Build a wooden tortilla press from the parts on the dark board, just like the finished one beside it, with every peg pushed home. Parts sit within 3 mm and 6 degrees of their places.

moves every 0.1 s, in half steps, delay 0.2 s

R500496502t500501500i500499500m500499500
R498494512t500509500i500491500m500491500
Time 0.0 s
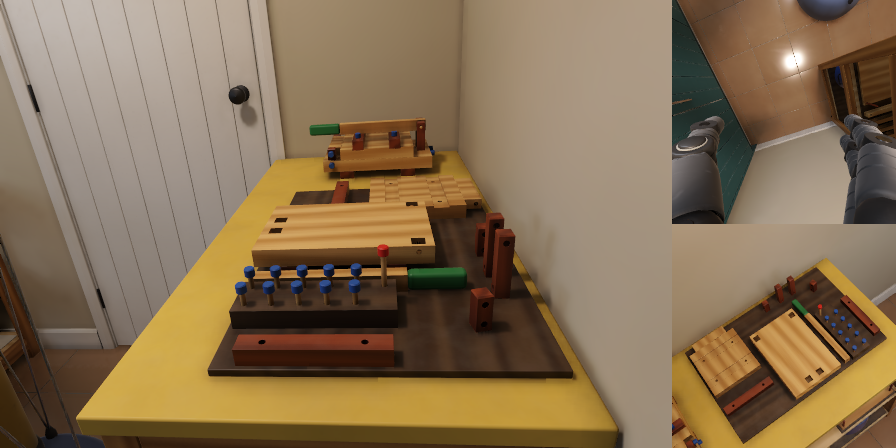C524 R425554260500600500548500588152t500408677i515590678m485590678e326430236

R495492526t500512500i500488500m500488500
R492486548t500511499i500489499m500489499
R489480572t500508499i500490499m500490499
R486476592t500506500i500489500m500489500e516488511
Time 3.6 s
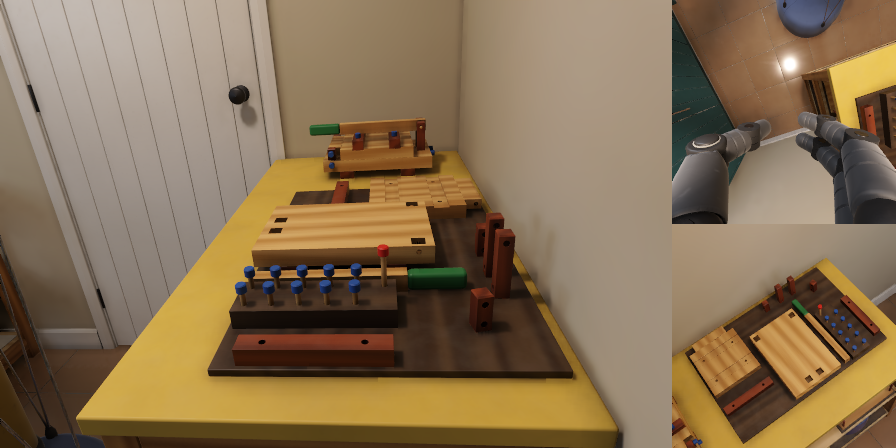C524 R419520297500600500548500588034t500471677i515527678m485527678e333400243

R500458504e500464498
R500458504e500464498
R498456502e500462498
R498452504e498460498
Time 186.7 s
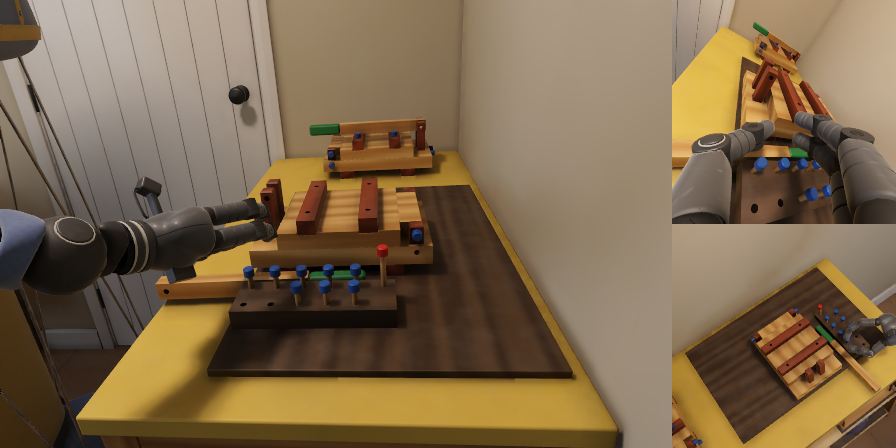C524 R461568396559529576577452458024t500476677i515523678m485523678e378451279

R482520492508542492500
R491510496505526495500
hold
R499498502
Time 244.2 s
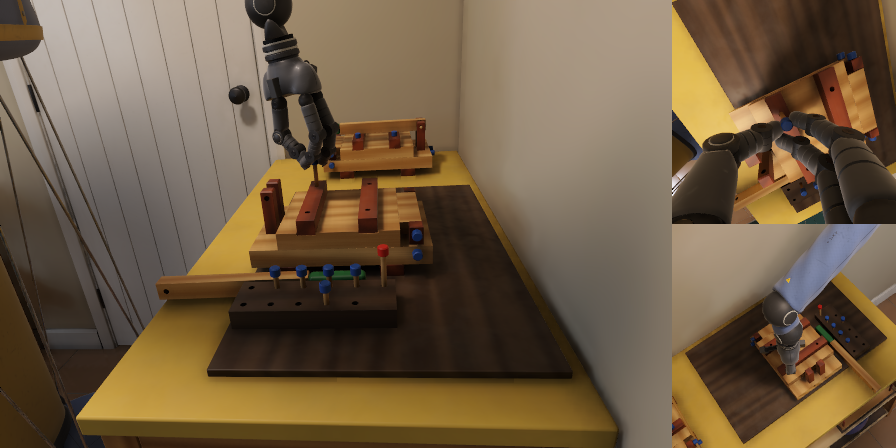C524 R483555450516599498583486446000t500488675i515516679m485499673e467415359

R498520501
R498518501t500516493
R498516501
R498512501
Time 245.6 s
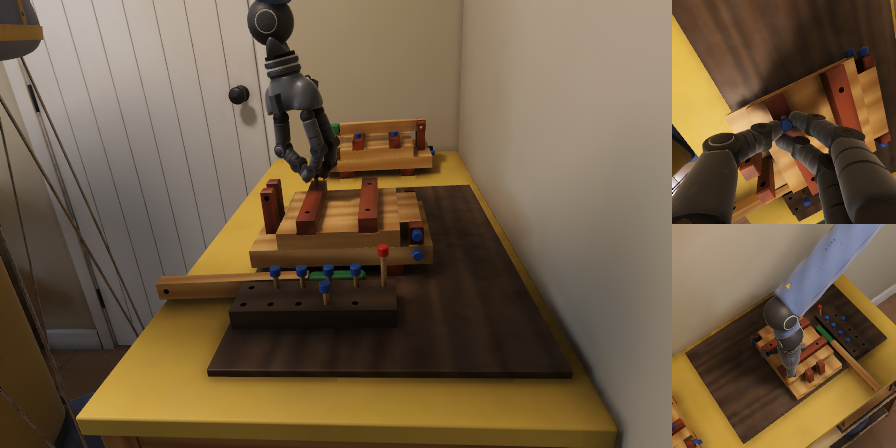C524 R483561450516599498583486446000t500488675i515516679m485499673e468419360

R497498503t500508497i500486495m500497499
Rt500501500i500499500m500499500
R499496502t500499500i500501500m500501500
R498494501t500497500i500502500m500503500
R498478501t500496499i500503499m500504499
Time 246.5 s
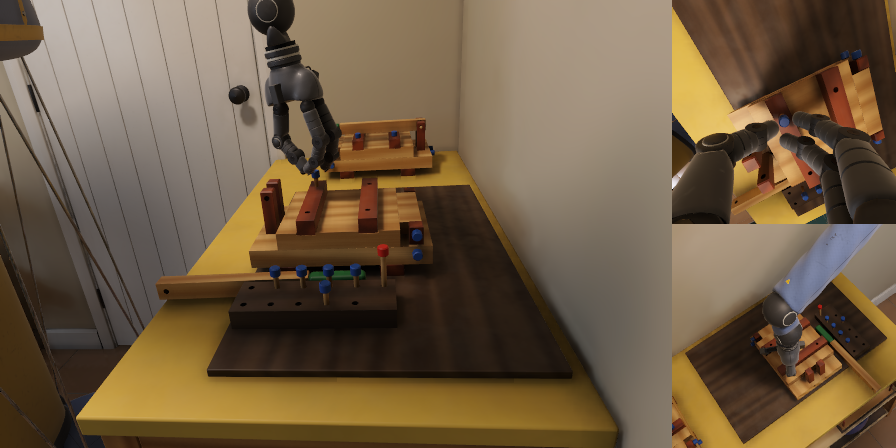C524 R483555450511599500583491445016t500478676i515523678m485512675e467416357

R538506488524500552500i500499500
R527510493518498537500
R512510499509498518500m500502500
hold
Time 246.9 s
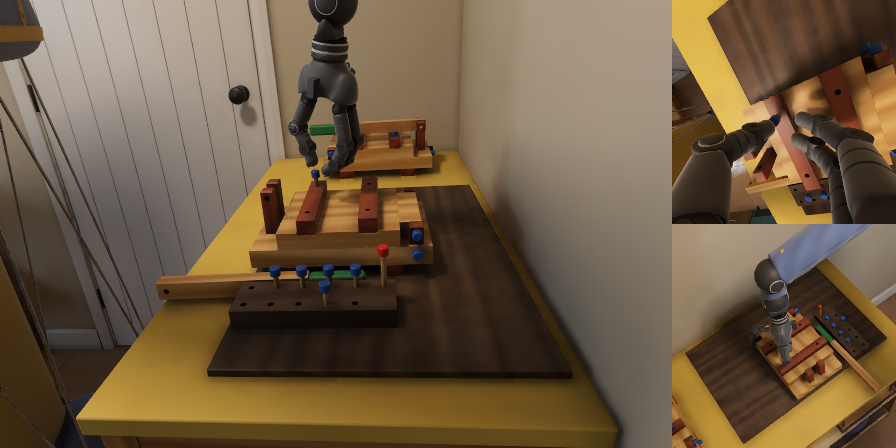C524 R490556448479597514581525447023t500477676i515523679m485521678e464419352

Rt500499500
hold
hold
hold
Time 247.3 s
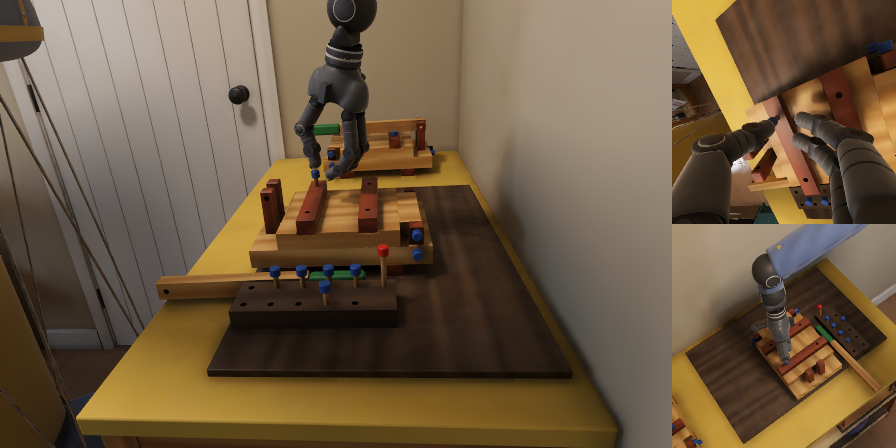C524 R490556448477596515580528448024t500476676i515523679m485522678e464420352

hold
R499500502
hold
hold
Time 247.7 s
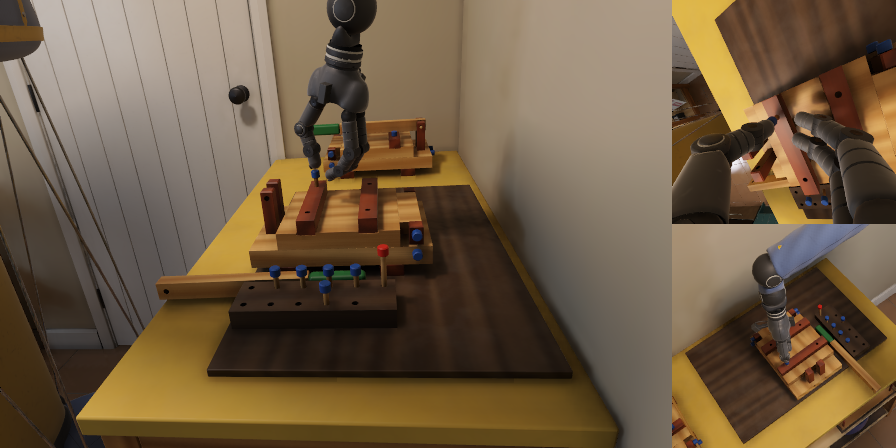C524 R490557448477596515580528448024t500476676i515523679m485522678e465420352

hold
R498500501
R498504501
R497508503
R497508503500502500500
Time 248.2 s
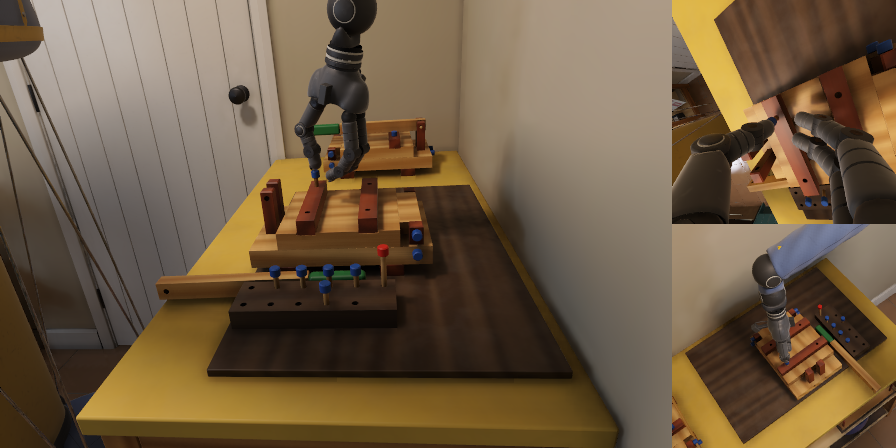C524 R490558448477596515580528448025t500475676i515523679m485522678e465420352

R496512501t500501500
R498514501
R498514501
R498514501
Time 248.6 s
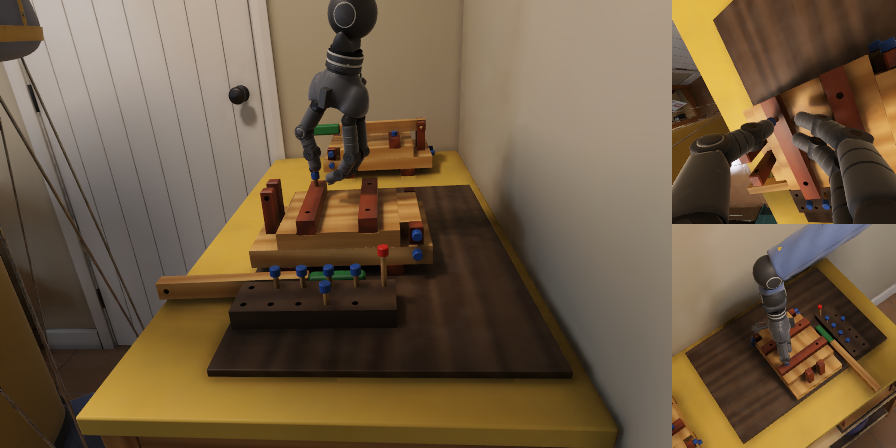C524 R490559448476596516580529447025t500475676i515523679m485522678e465421353

R496514501
R496512501t500502500
R496512501t500502501
R496512501
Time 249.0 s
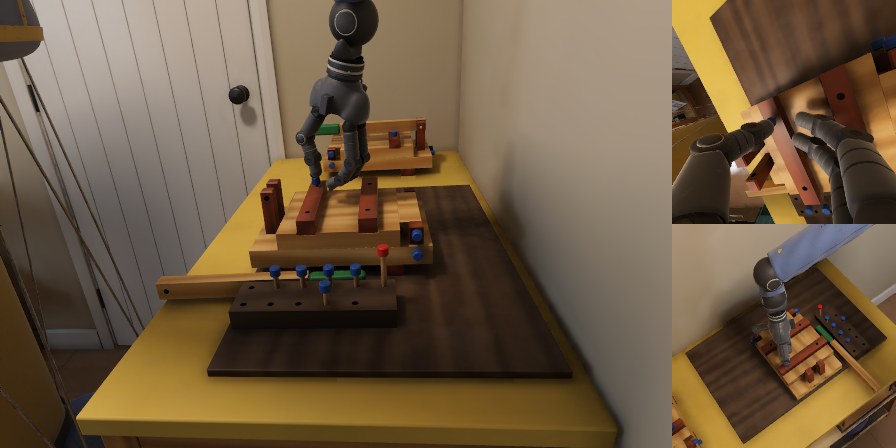C524 R490562448476596516580529447025t500475676i515523679m485522678e465423353

R496512501
R496512501t500502500
hold
hold
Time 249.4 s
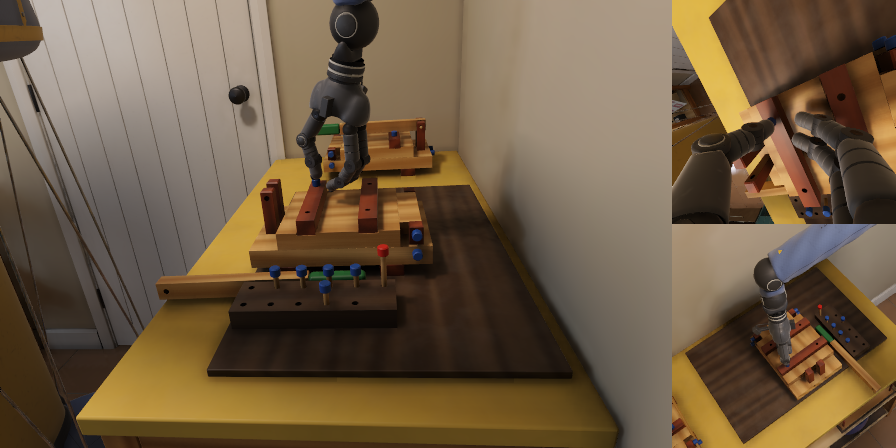C524 R490562448476596516580529447025t500476677i515523679m485522678e465423353

R496502501
R498492499
R500478484497506497500
R501466465495514495500
R503470431491528490500t500499500
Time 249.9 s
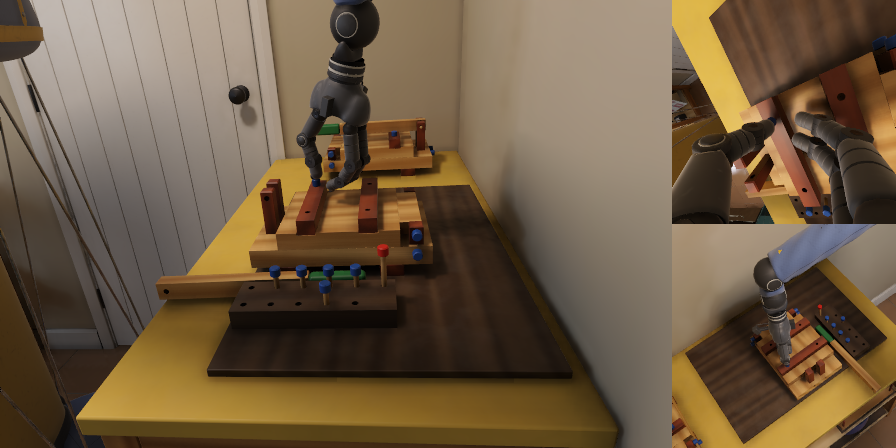C524 R491561447476596516579528446023t500477677i515523679m485522678e464422351

R506482403488538485500e456486416
R509492384485544483500
R514496381483548484500
R514500377481550484500e453492430
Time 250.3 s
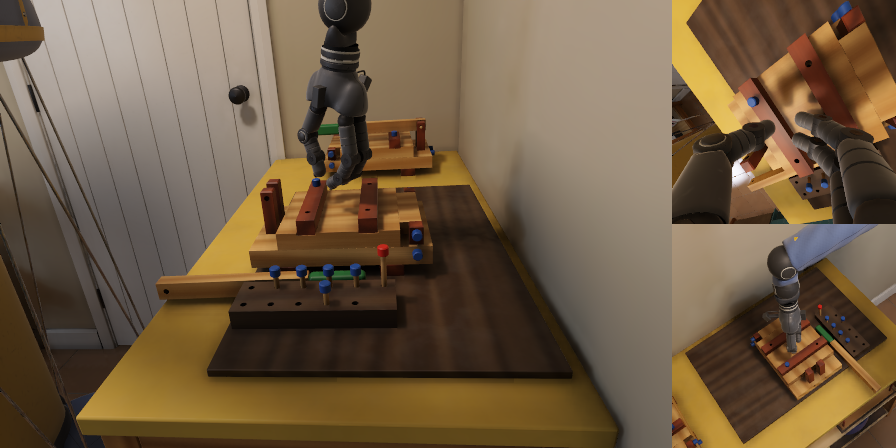C524 R493556427489599512564516425024t500476677i515523679m485522678e455418334

R515498381480548485500
R513506391480544487500
R510522402481538489500
R507548432486528493500
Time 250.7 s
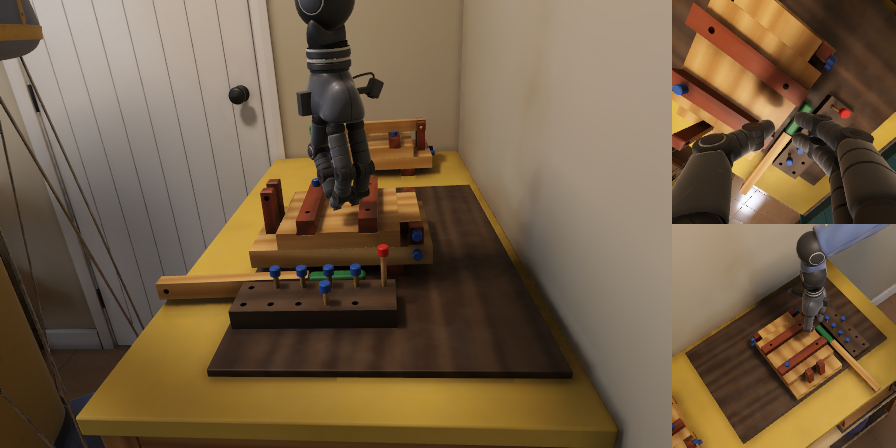C524 R496557404501600502538501408024t500476677i515523679m485522678e446417321

R503568464491516496500
R500564485e513530517
R498544499e510522514
R497520503
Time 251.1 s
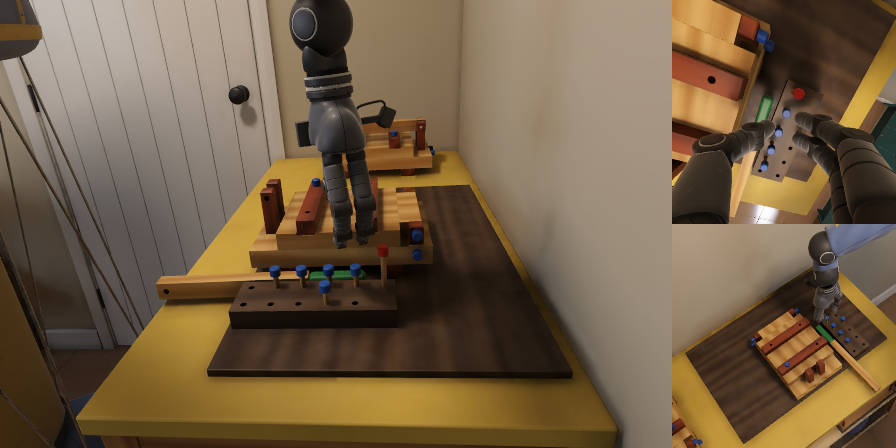C524 R498569390505600493521492403024t500476677i515523679m485522678e446423321

hold
hold
hold
hold
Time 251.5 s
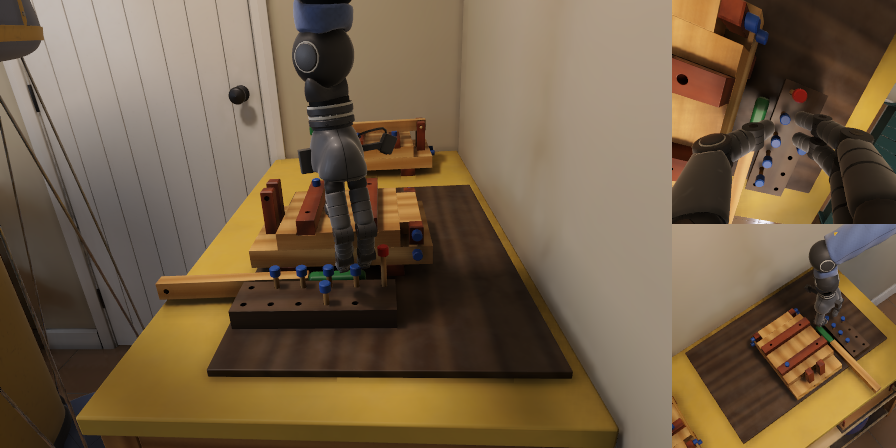C524 R498573390506600493521492403024t500476677i515523679m485522678e446425322

hold
hold
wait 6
R496500501500502500500
R496508499
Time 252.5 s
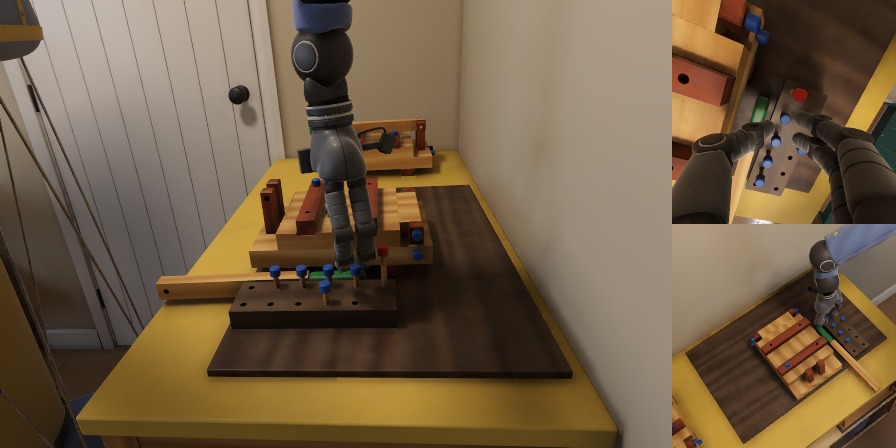C524 R498573390506600493521492403024t500476677i515523679m485522678e446425322

R498516499499504498500
R498520501
R498516501
R496510501
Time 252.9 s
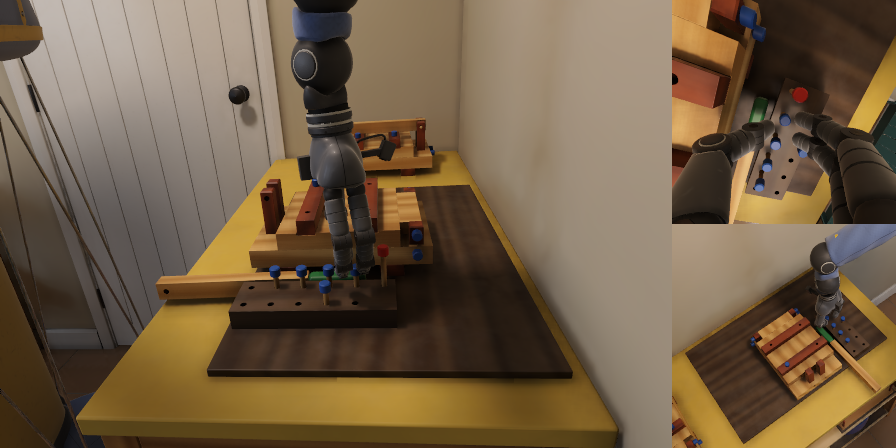C524 R498576390506600492519491402024t500476677i515523679m485522678e446427322

hold
hold
R499496502
hold
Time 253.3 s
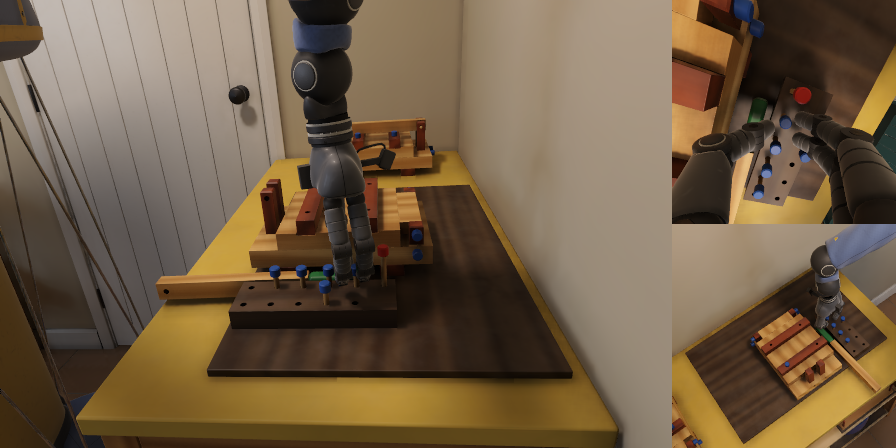C524 R497578390506600492519491402024t500476677i515523679m485522678e446428323

hold
R499498502t500505500i500495500m500496500
Rt500506500i500494500m500495500
Rt500506500i500494500m500495500
Rt500506500i500494500m500495500
R498498501t500506500i500494500m500495500
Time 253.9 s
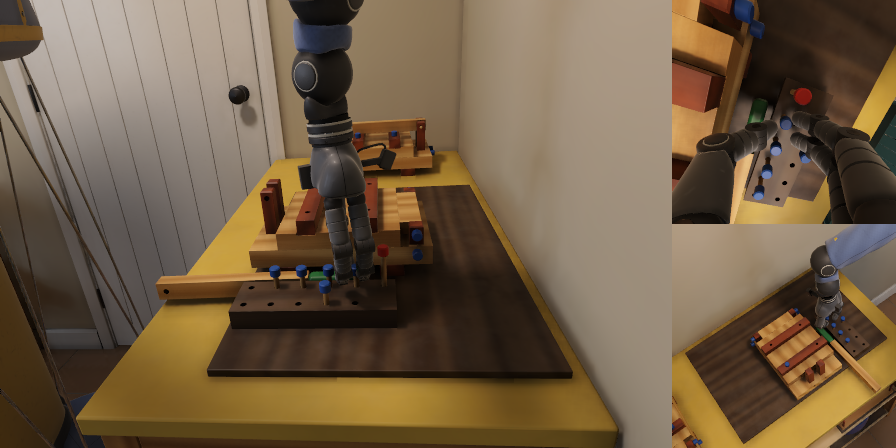C524 R498578390506600492519491402014t500482677i515518679m485518678e447428323

Rt500501499i500498499m500495500
Rt500500499i500499499m500495500
Rm500495500
R497496503m500495500
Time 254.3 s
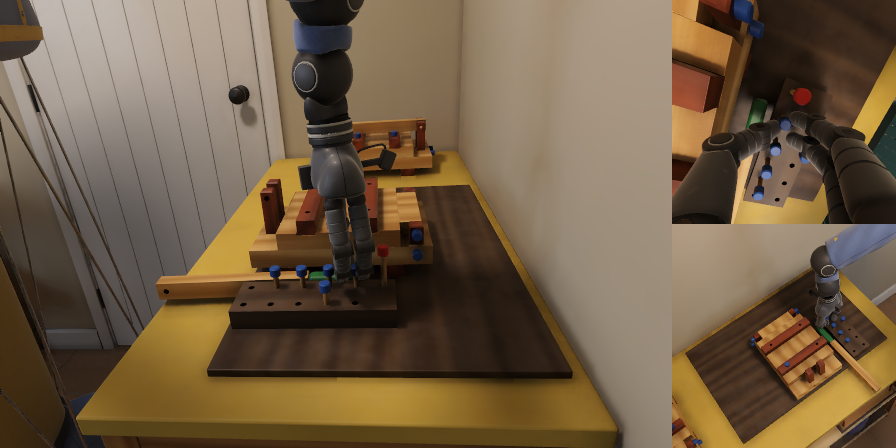C524 R498579390506600492519491402008t500484677i515516679m485512678e447428323

R497494503t500504499i500496499m500498499
R499486502t500513495i500489496m500493496
R498476501t500520490i500483492m500487493
R497456503t500521489i500480491m500487493
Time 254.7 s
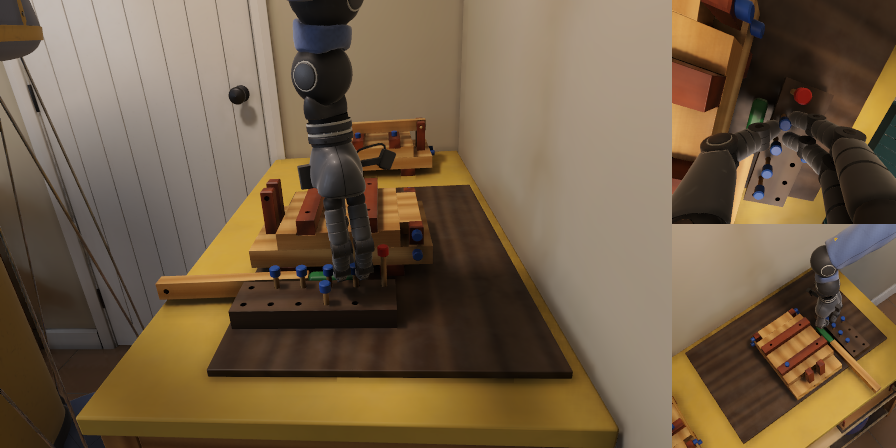C524 R498578390506600492519491402003t500486676i515516679m485507677e446427323

R495436503500498500500t500519491i500478491m500491496
R492414508499492498500t500517492
R489402515498488499500e493448487
R481402530496484499500
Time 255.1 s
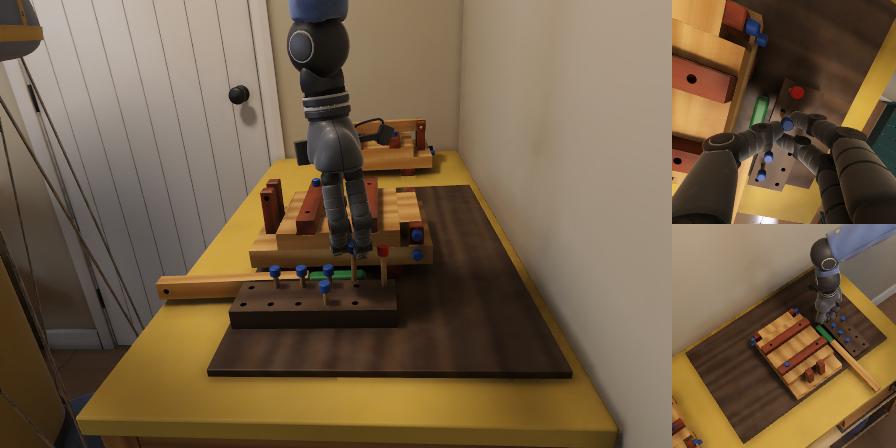C524 R497565391507599493522491403000t500489675i515517679m485500673e444421319

R473416546496482499500
R458444569496482499500
R448470588495482497500
R444490595497482497500e544496559
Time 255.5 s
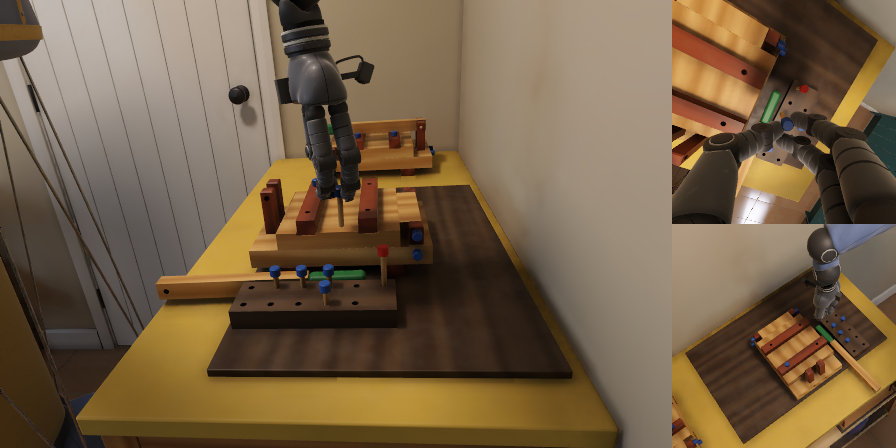C524 R491548400510599492533489406000t500489675i515517679m485500673e445412321

R446500588498484499500
R459510564498488499500
R473516538
R486514518500498500500i500477490
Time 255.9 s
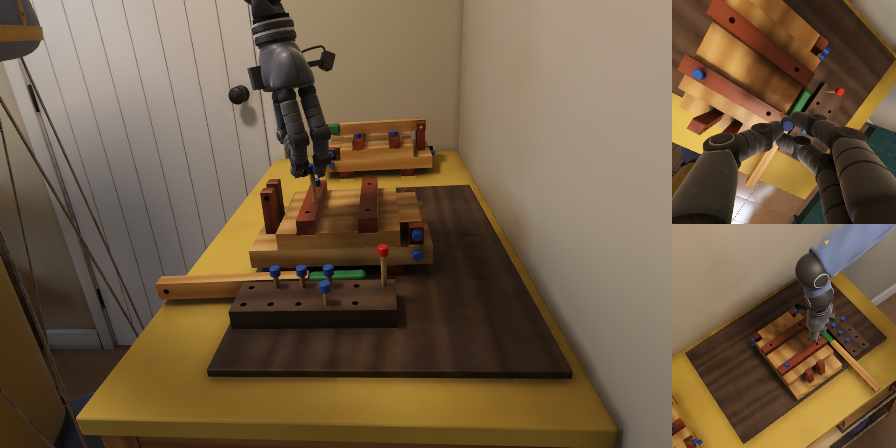C524 R482548417513599490544485411000t500489675i515517679m485500673e454412333

R495508505
R498504501
hold
hold
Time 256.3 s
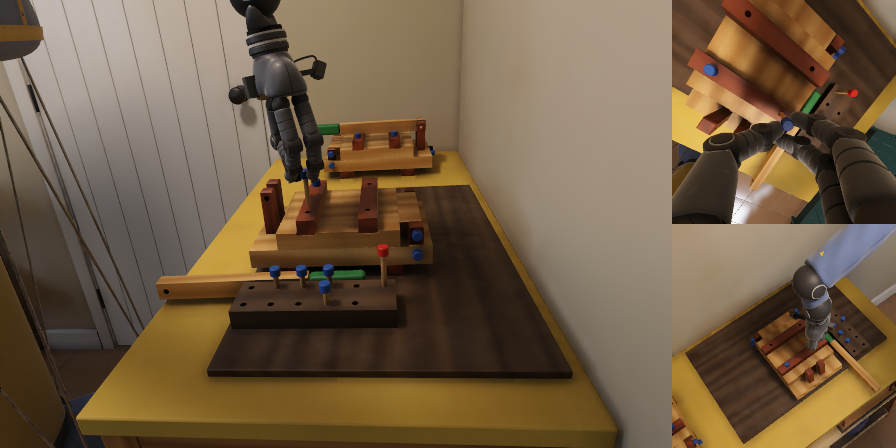C524 R480551419514599491544485412000t500489675i515517679m485500673e455414335

hold
hold
hold
hold
hold
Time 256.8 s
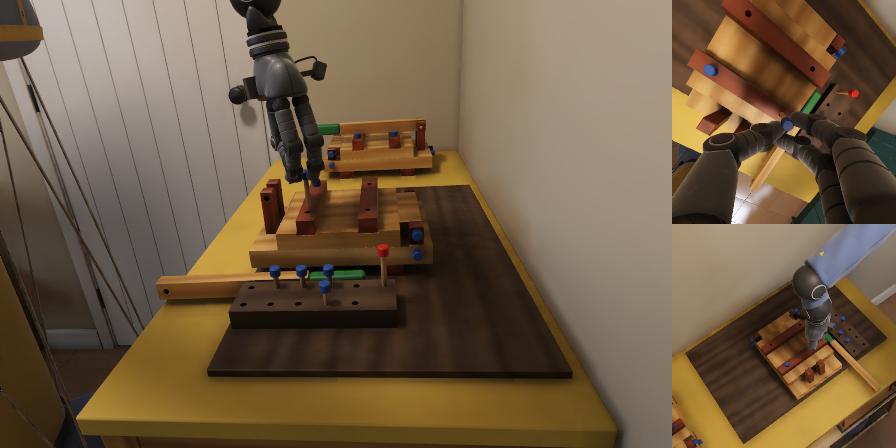C524 R480551419513599491544486412000t500489675i515517679m485500673e455414335

hold
R497500503
R494504502
R494506500
R496506499
R496506499i500476489
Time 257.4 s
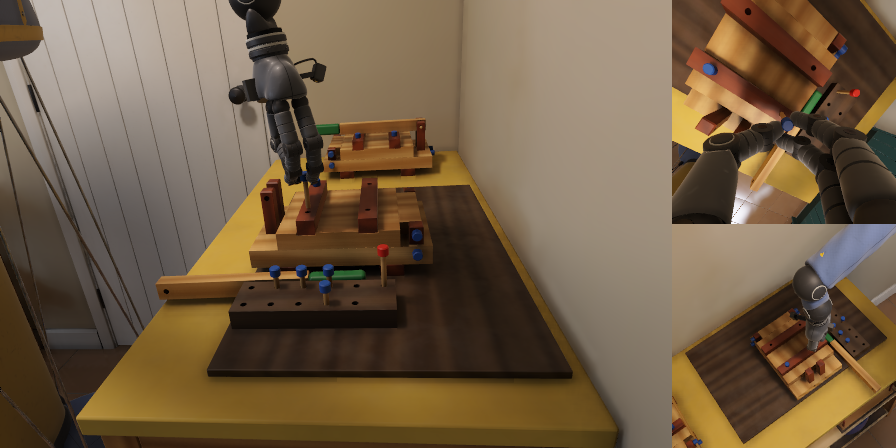C524 R480552419513599491544486412000t500489675i515517679m485500673e455415335

R496506501501500502500
R496506501
R499506502
R499512502
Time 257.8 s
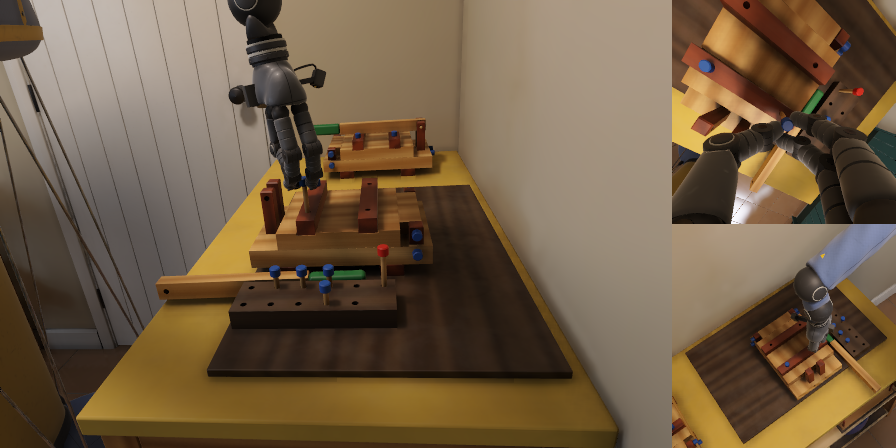C524 R479554419513599491544486412000t500489675i515517678m485500673e455416335

R499518502
R498522501
R496522501
R497518503t500515493
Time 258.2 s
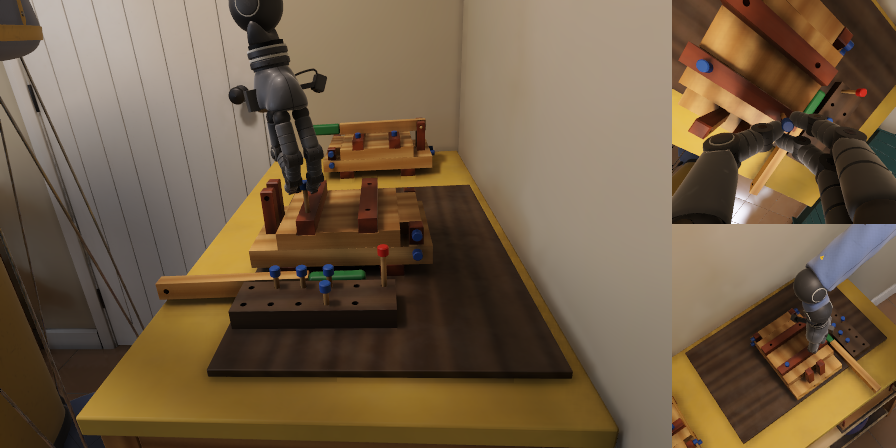C524 R480557419513599491545486412000t500489675i515515678m485500673e456418335

R497510505t500515492i500491497m500491496
R497508505
R497506505m500490496
hold
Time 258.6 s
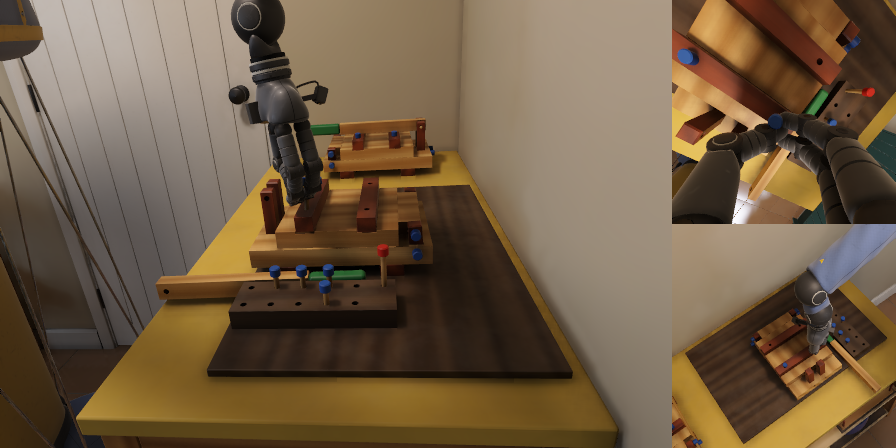C524 R480560419512599491544486411000t500494673i515502673m485502674e456420336

R497500505t500514493m500489496
Ri500492497
Rm500488495
Rt500514492
Ri500491497m500487495
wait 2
Rt500515492i500491496
Rm500487494
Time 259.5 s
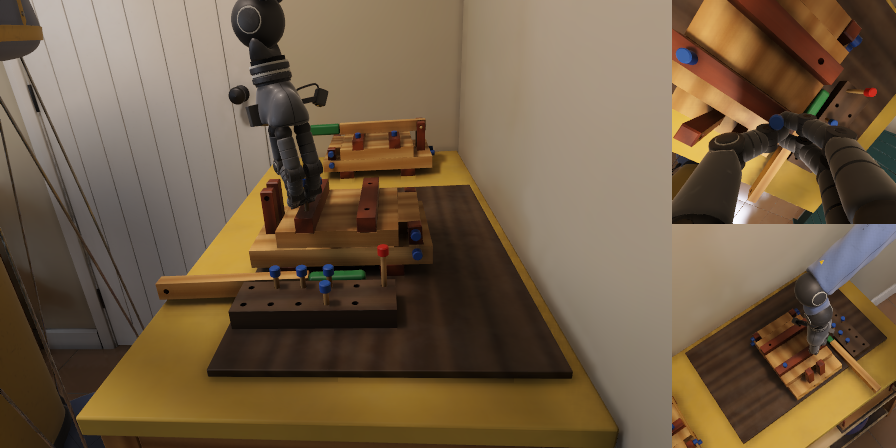C524 R480561419513599491544486411000t500496673i515502675m485503676e456421336

hold
Ri500490496m500486494
R499496502
hold
R497498503
Rt500516491
R499496502
Ri500490495
hold
